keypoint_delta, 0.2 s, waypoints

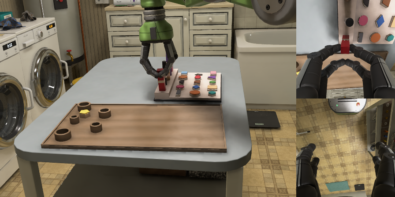R 554 273 768, 0 100 0, -94 0 34, 126, tips 18 -74 147, 18 74 147, -18 74 147, -18 -74 147. L 16 312 987, 4 100 -7, 98 -5 -18, 13, tips 19 13 147, 18 -16 147, -18 -6 143, -18 5 143. Base. Camera 401, -2 37 93, 100 5 0

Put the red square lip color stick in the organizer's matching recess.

R501500500 L508506506478501495503499490t500490495i500516494m500507497r500494497 B500500500
